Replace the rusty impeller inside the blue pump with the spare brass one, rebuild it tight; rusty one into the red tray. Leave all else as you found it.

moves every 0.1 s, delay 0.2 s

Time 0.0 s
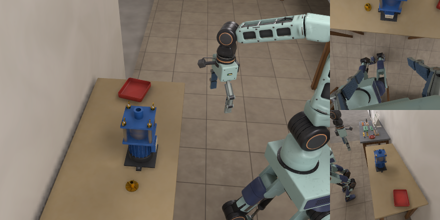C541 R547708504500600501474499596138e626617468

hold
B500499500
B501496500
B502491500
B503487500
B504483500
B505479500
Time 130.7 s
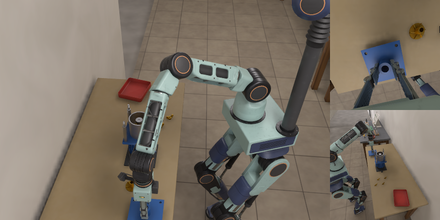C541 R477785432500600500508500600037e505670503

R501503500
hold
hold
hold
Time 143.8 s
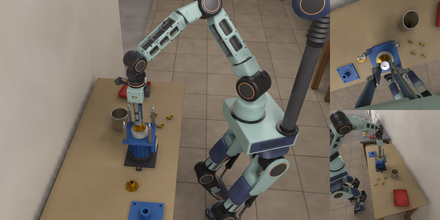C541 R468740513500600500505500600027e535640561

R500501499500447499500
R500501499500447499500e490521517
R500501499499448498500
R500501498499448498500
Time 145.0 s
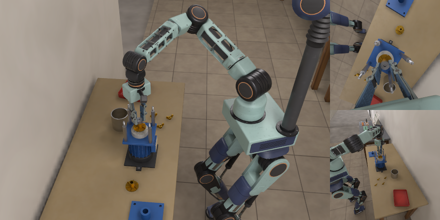C541 R468740513500600500427500431027e526664579

R499500497500447499500e492519503
R499500497500449499500
R499500497499456499500
R499500497499466499516e494512501
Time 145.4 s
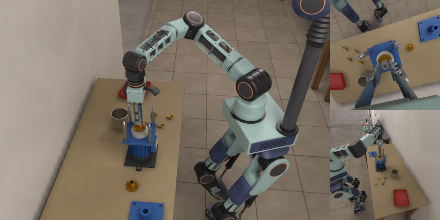C541 R468740513499600500498500400027e523672582

R499500497499480500500
hold
hold
R500501500500503499500
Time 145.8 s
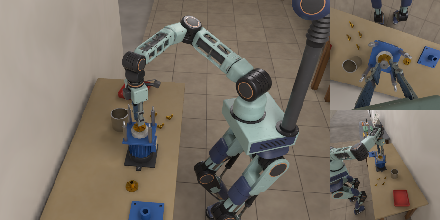C541 R467740513500600500547500412037e521676583

R500501500500517500500
R500500500500533500500e503491498
R501499501500546500500
R501500500500551500500e506484496
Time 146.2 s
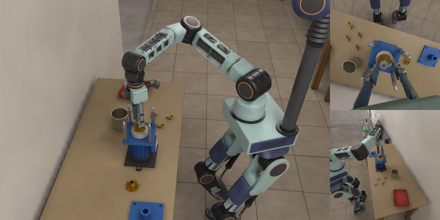C541 R467740512500600500539500408043e521675582

R501500501501554501500
R500500500501554501500e506483495
R500500500500555501500
R500500500500553500500e507483494
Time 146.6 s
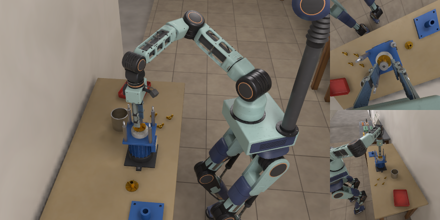C541 R468740513500600500467500406043e524668581

R501499500500554500500
R500500500500554501500e507481491
R500500501500554501500
R500500501500554500500e507481489
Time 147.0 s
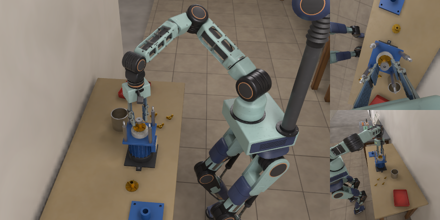C541 R468740513500600500408500460043e527660577

R500500500500554500500
R500500500500554501500e507481486
R500499500501554501500
R500499500500554500500e507482484
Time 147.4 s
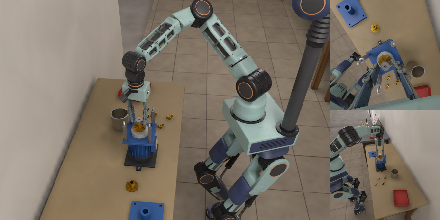C541 R468740513500600500408500540043e530652572

R500500500500553500500
R500500501500554501500e508484484
R500499500500554501500
R500499500500554501500e507486482
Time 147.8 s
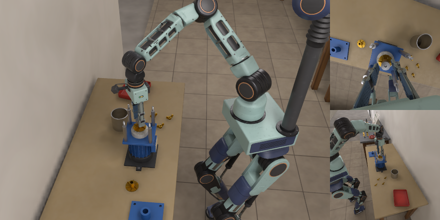C541 R468740513501600500466500594043e533644565

R500500500501554500500
R501500500500553500500
R500499500500554501500e507488482
R500499500500554501500
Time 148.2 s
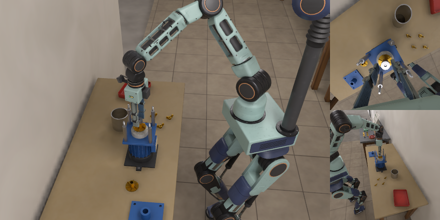C541 R468740513500600500545500589043e536637557

R500500500500553500500e504492483
R500500500501553500500
R500500500501554501500e504493484
R500499500500553501500
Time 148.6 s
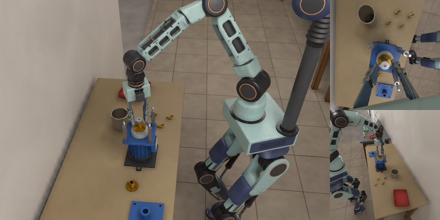C541 R468740513500600500596500528043e539632549

R500500501500554501500
R499500500500553500500
R500500500500545500500
R500499500500536500500
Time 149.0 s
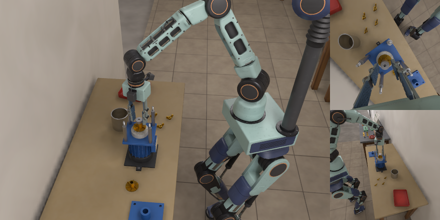C541 R468740513500600500586500449043e541629542

R500499500500521500500
R500500500
hold
R500500500501499500469
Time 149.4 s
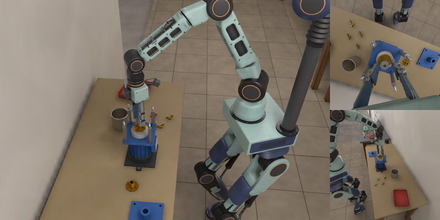C541 R468740513500600500548499412043e541628537

hold
R500500500500500500500
hold
hold
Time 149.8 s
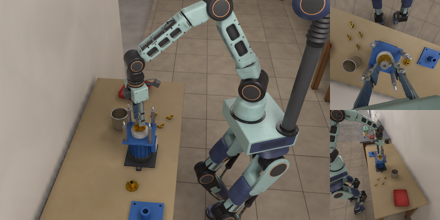C541 R468740512500600500548500412036e541628537

hold
hold
hold
R501500500500483500500
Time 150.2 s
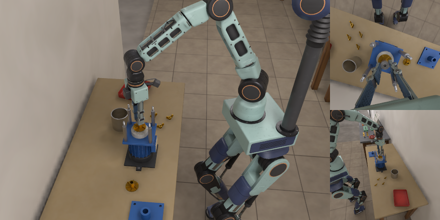C541 R468740513500600500548500412027e541628537

R501500500500465500500
R501500500500454500500
R501500500500449499500
R501500500500447499500e497505514
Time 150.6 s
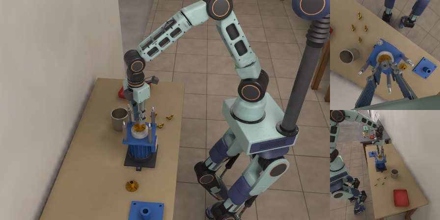C541 R468740513500600500575500433027e541628538

R501500500499447499500
R500500500499447499500
R500501500500447499500e494507517
R500501500500446499500
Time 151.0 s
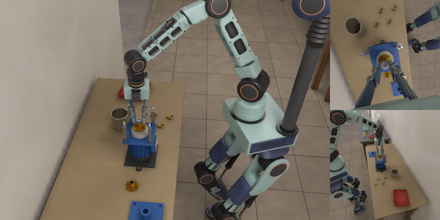C541 R468740513499600500600501508027e541630544

R500501500500446499500
R500501500500446499500e493512520
R500501500500446498500
R500501500500445498500
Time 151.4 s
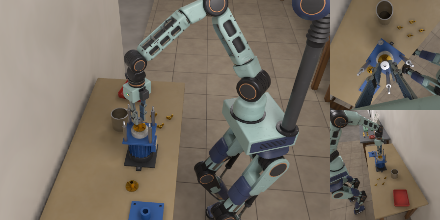C541 R468740513499600500563501577027e539632550

R500501499500446499500e491514519
R500501499500446499500
R500501499500447499500e491517519
R500501499500447499500
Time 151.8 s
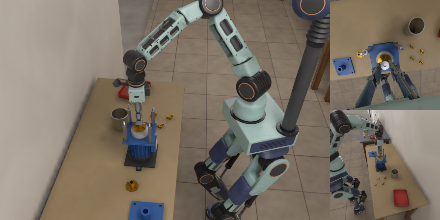C541 R468740513500600500486500599027e536638559

R500501498499445499500e491519519
R500501498499446499500
R500501498499446499500e490521517
R500501498499446498500
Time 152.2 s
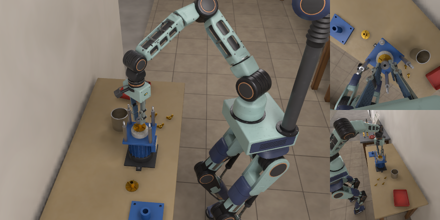C541 R468740513499600500413499550027e532647569

R500501498499445498500e489523515
R500501497499445498500
R500501497499445499500e490523512
R501501497499446499500
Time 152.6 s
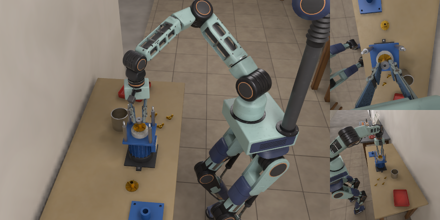C541 R468739513499600500402499480027e530653574

R501501497500445498500e491522509
R501501497500446498500
R501501497500445498500e491521507
R501501497500446499500
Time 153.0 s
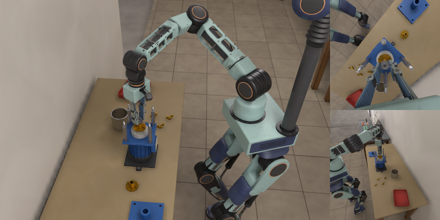C541 R468739513499600500456500410027e526664580

R501501497500446499500e492520505
R501501497500454498500
R501501498500464498516
R501501498500479499500
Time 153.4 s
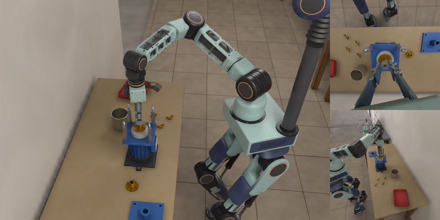C541 R468739513499600500524500403027e523671582

hold
hold
R500501500499503500500
R500500500499517500500e501498500
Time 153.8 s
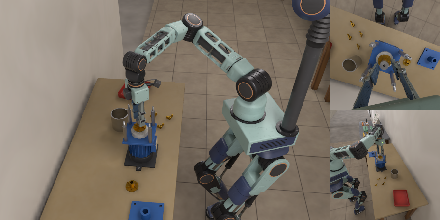C541 R468740513500600500548501412043e522673582

R500500500500534500500
R500500500501545500500
R500500500500551500500e505484495
R500500500500554501500
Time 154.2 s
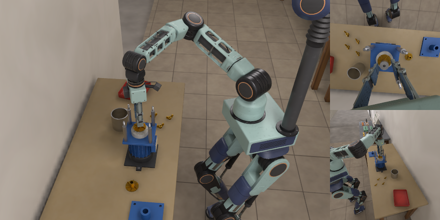C541 R468740513500600500516500401043e523672582

R500500500500555501500e507482494
R501500500500553500500
R500500501500554500500e507482491
R500500501501554501500
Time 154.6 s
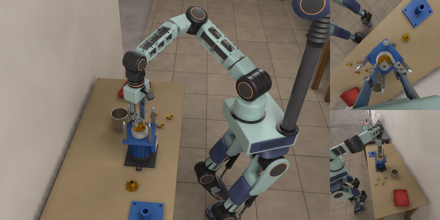C541 R468740512500600500439500421043e525664579

R500500500500554501500e507481489
R500499500500553500500
R500500501500554500500e507482487
R500500500500554501500
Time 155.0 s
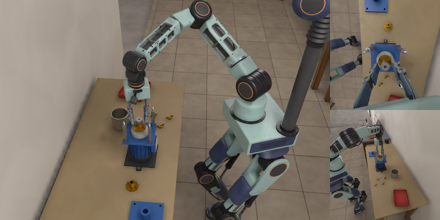C541 R468740513500600500401500490043e529655575

R500500500500554501500e508482485
R500499500500554500500
R500500500500554500500e507483483
R500500500501553501500
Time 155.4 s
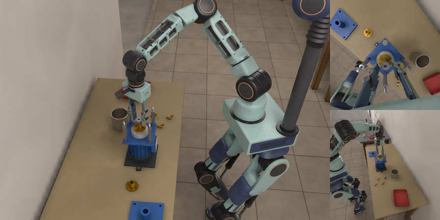C541 R468740513500600500425500566043e532647569

R500499500501553501500e507484482
R500499500500554500500
R500500501500555500500
R500500501500554501500e507488482
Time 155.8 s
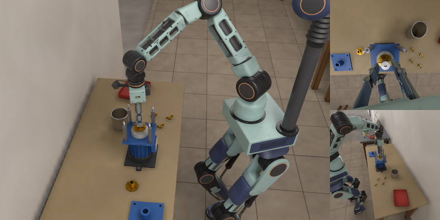C541 R468740513500600500506500600043e536638559

R500499500500554501500
R501500500500553500500
R500500499500553501500e505492483
R500499500501553501500
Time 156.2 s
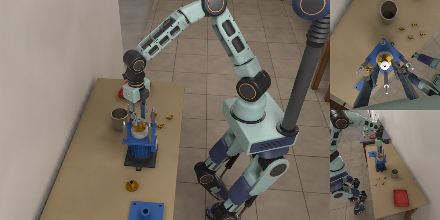C541 R468740513500600500571500571043e538634552

R500499501501554500500
R500500500500553500500e503495486
R499500500500554501500
R500500501500554501500
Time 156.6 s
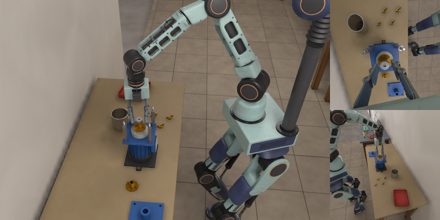C541 R468740513500600500600500498043e540630544

R500499500500553500500e503496488
R500500500500546500500
R500500500501536500500
R500500499501520500500
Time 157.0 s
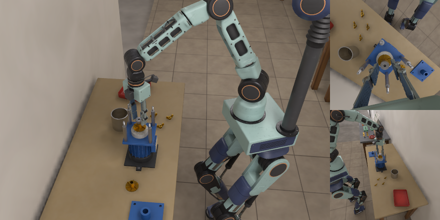C541 R468740513500600499568499427043e542628539

R500500500
hold
R500500500500500500469
hold
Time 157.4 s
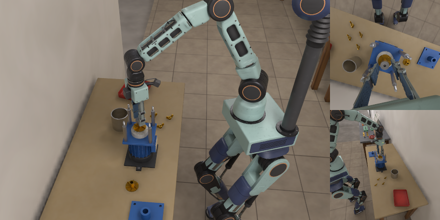C541 R468740513500600500548500412043e542628536

R500500500
hold
hold
hold
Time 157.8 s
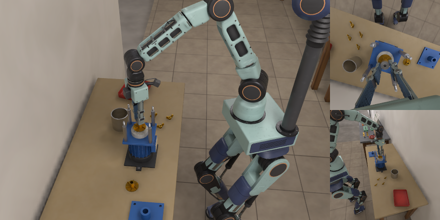C541 R468740513500600500548500412028e542628536

hold
hold
R500500500500483500500
R500500500500465500500
R500500500499454500500
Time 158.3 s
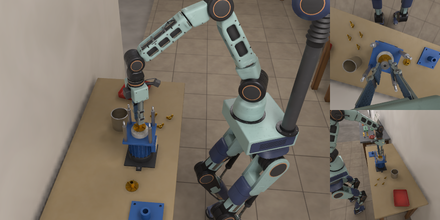C541 R468740513500600500551500414027e542628536

R500500500499450500500e498503513
R500500500500447499500
R500500500500446499500
R500500500499446499500e496506516
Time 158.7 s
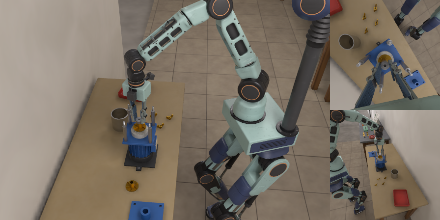C541 R468740513500600500597500477027e541629541

R500500500499446499500
R500500500500446499500e494508518
R500501499500446499500
R500501499500447499500
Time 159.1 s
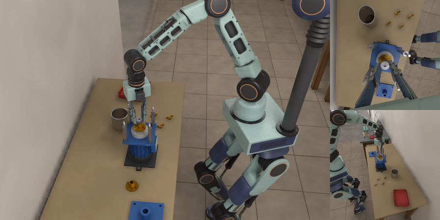C541 R468740513499600500588501547027e541630546

R500501499500446499500e493511519
R500501499500446498500
R500501499500447498500e491514520
R500501499500446499500
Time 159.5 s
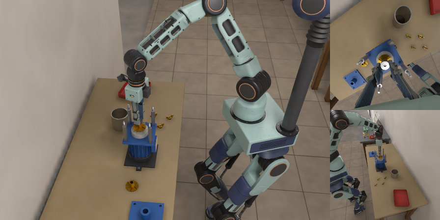C541 R468739513499600500526500596027e539634554

R500501499500446499500e492516520
R500501499500447499500
R500501499500447499500e491518519
R500501499500446499500
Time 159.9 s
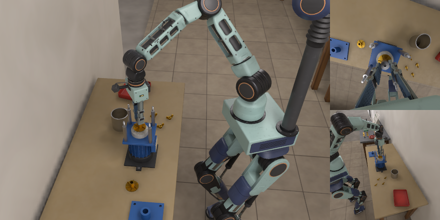C541 R468739513500600500448500585027e535640562

R500501499499446499500
R500501498500446499500e490521516
R500501498500446498500
R500501498499446498500
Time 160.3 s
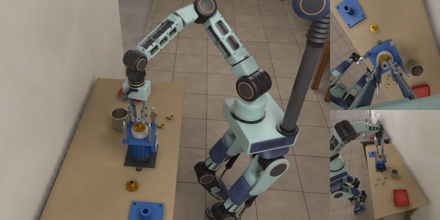C541 R468739513499600500402499521027e532647570

R500501498499446499500e491523514
R500501498499446499500
R500501498499445498500
R500501498500446498500e490522508
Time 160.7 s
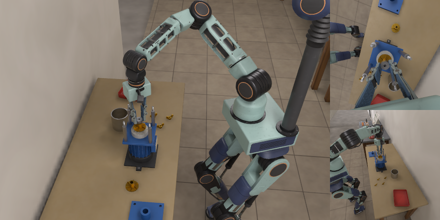C541 R468739513499600500418499443027e529656576

R500501498500446499500
R500501498500446499500
R500501498500448499500e491520505
R500501497500453499500
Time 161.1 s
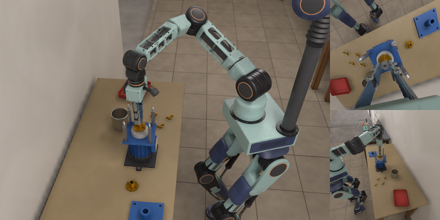C541 R468739513499600500485500401027e525665580

R500501497500464499516
R500501497500479499500
R500501498500492499500
hold
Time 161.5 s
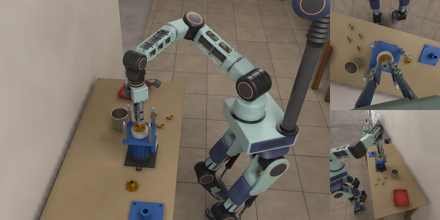C541 R468739513499600500547500412033e523672582

R501501500500503500500
R500500500500515500500e501498500
R500500500500529500500
R500500500500539500500
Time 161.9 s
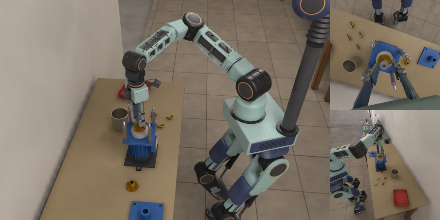C541 R468739513500600500544500410043e522672582

R500500500500545501500e506485496
R500500501500548501500
R501500500500548500500e506484494
R500500500500548500500
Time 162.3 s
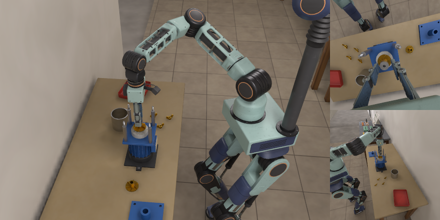C541 R468739513500600500476500403043e525665580

R500500500500546501500e506484493
R500499500500540501500
R500500500500531500500
R500500500500517500500
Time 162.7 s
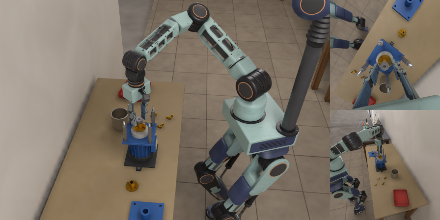C541 R468739513500600500424500434043e527660578

hold
hold
R500500500500500500469
hold
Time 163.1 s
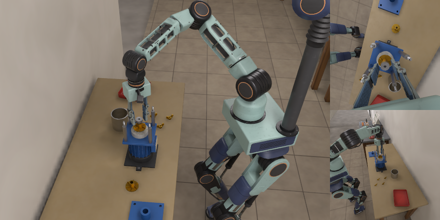C541 R468739513500600500412500452043e528656576

hold
hold
hold
hold
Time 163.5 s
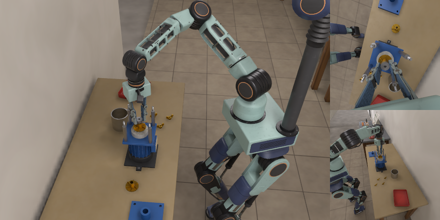C541 R468739513500600500412500453028e528656576

hold
hold
R500499499500487500500e497507503
R500499499500474500500
R500498499500465499500
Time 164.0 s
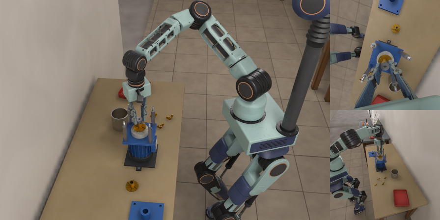C541 R468739513500600500413500451027e528657577

R499497499500459499500e493515506
R499496499500457499500
R499496499500458500500
R499496499500464500500e495513504
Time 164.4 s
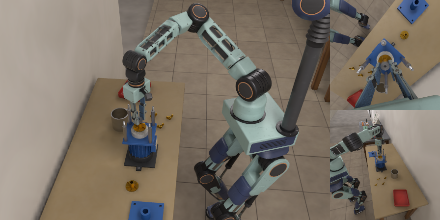C541 R468739513500600500444500417027e526662579

R499498499499473500500
R499499499499485500500
hold
hold
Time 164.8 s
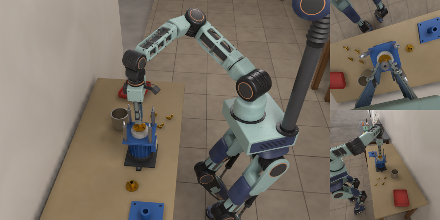C541 R468738513500600500496500400027e524667581

R499494498
R499486498
R499474498
R501467499
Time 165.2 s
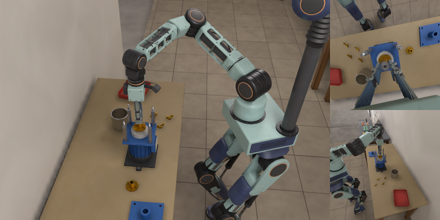C541 R468737513500600500498500400027e525667581

R504464492500503500500e502485491
R509468482501507499500e500484486
R516475468501516500500e499479478
R523484455500526500500
